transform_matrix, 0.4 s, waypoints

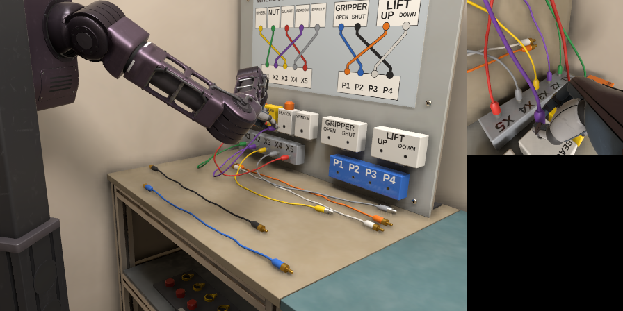R 546 -430 149, 46 -66 -59, 54 74 -40, 3, tips 12 28 104, 13 50 105, 5 38 53, -9 35 47, -18 35 43. Base. Camera -652 -627 408, 93 25 -28, 26 -97 1
matrix: -0.703 0.545 0.457 0.546 0.139 0.736 -0.663 -0.430 -0.698 -0.402 -0.593 0.149; gripper: 0.003; thumb: 0.012 0.028 0.104; index: 0.013 0.050 0.105; middle: 0.005 0.038 0.053; ring: -0.009 0.035 0.047; little: -0.018 0.035 0.043
base: 0.000 0.000 0.000

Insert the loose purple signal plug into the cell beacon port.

matrix: -0.700 0.540 0.467 0.554 0.132 0.741 -0.659 -0.434 -0.702 -0.400 -0.590 0.148; gripper: 0.000; thumb: 0.014 0.043 0.099; index: 0.015 0.036 0.100; ring: -0.009 0.036 0.047
